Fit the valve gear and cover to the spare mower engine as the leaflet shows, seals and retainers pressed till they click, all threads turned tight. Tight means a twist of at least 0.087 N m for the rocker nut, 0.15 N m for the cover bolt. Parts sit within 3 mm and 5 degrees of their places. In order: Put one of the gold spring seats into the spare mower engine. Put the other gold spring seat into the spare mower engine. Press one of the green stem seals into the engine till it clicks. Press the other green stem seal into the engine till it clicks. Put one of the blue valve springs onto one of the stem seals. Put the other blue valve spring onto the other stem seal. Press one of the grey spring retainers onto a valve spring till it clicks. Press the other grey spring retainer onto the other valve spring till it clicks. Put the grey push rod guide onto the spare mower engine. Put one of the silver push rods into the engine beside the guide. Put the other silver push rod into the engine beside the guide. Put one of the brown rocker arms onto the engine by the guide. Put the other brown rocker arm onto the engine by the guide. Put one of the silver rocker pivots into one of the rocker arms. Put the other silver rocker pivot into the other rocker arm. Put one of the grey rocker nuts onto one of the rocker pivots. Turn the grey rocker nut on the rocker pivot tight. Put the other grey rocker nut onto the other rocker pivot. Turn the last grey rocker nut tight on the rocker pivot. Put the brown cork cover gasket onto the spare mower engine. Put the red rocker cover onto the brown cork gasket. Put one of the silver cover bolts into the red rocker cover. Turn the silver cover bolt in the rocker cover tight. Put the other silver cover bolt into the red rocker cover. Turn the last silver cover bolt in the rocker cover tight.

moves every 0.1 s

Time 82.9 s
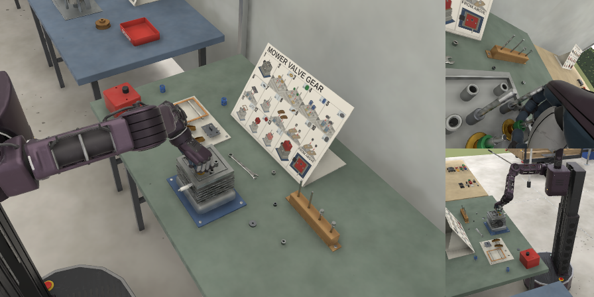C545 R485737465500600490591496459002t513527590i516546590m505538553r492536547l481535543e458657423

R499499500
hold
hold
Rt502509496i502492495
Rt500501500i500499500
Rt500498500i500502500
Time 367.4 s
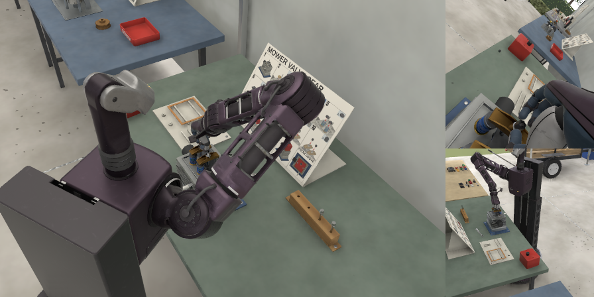C545 R485725479501600500446501584008t515525590i515554592m505537562r492534556l482532550e537639427

R500498502500483501500
R500499501500488500500e487488503
R500500501500489500500e501501501
R499500501500488500500
R499500501500487500500e532534495
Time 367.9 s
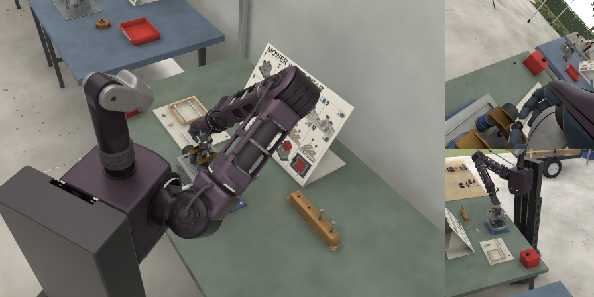C545 R485724480501600500429501571008t515525590i515554592m505537562r492534556l482532550e535636427

R499500500500487500500
R499500499500487500500e527536496
R498500500500482500500e525543498
R498500500499469499500
R498500500499455500500
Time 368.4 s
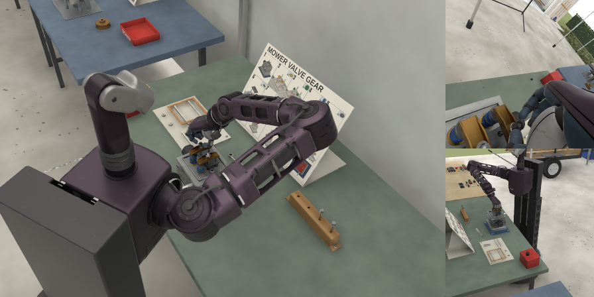C545 R485724480502600499409502541008t515525590i515554592m505537562r492534556l482532550e548656426

R498500499499445500500
R497500499500447501500
R497500499500465501500
hold
hold
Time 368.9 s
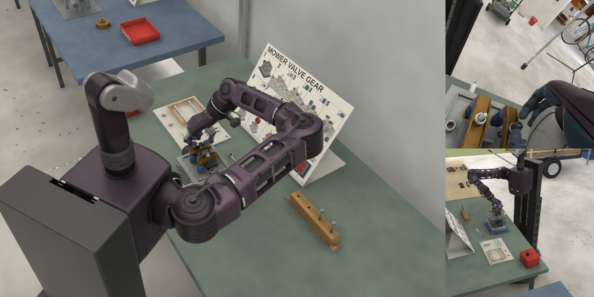C545 R484724479500600500401500484008t515525590i515554592m505537562r492534556l482532550e546672434

hold
R499500500500496499500
R498500500500478499500e487499515
R498500500500462499500e476491524
R497500500500468500500
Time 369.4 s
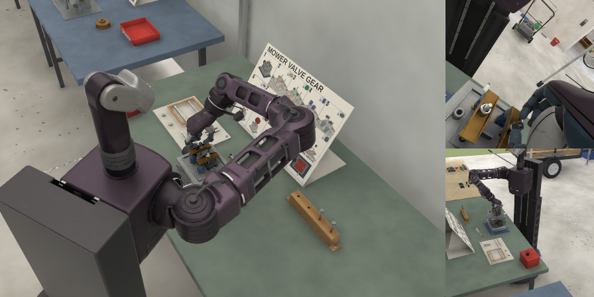C545 R484724479501600500412500453008t515525590i515554592m505537562r492534556l482532550e542671439

R498499500500485500500
hold
hold
R499500499
R498500500500503499500
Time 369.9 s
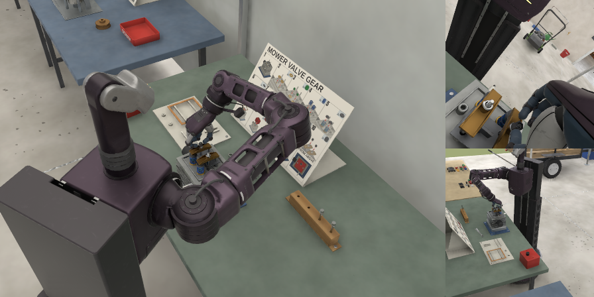C545 R484724479500600500415500448008t515525590i515554592m505537562r492534556l482532550e539670441

R499501500500508500500e504497496
R499500499500509500500
R499500499
hold
hold
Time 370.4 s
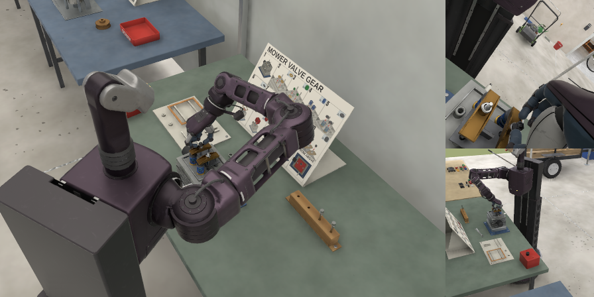C545 R484724479500600500410500455008t515525590i515554592m505537562r492534556l482532550e541669440

Rt500504500i501495500
hold
Ri501495500
Rt500498500i500495500
Rt500497500i500495500
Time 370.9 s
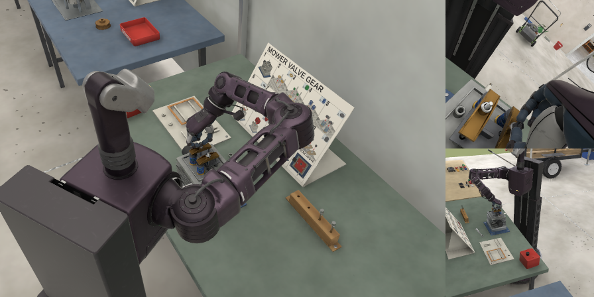C545 R484724479500600500411500455003t515528590i516549592m505537562r492534556l482532550e541669440

Rt500498500i500499500
Rt500502499i500498498m500500499r500500499
Rt501507497i501495496m500500497r500500497l500500498
Rt501508496i502493495
Rt501506497m500500497l501500498
Rt500507498i501492496m500500497r500500498l501500498e501505500
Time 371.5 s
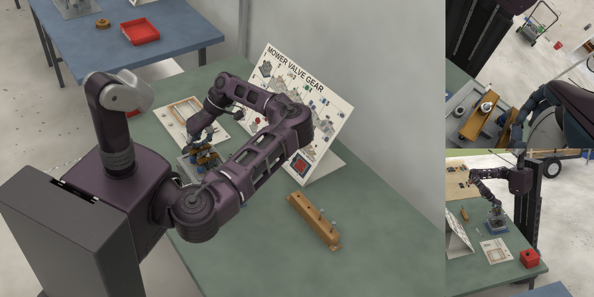C545 R484725479500600500411500455001t515528589i517547591m505537559r492533553l482533548e541669440

Rt500507498r500500498e503513499
Rm500500497r500500498l500500498e504521499
Rt501507497r500500498l500500498e503525500
R499500500500512500500
R499500501501532499500i502491495m500500498r500500498l500501498
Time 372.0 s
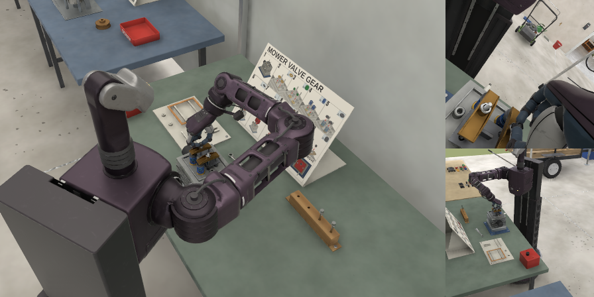C545 R484724479500600500409500459001t515528590i515547592m506537556r492533550l482533545e543677439

R500500501501549499500e525489469
R501500500501556500500
R501500500501555501500m500501498r500501499l500501499e518474470
R501500500501551501500
R501500499500548501500
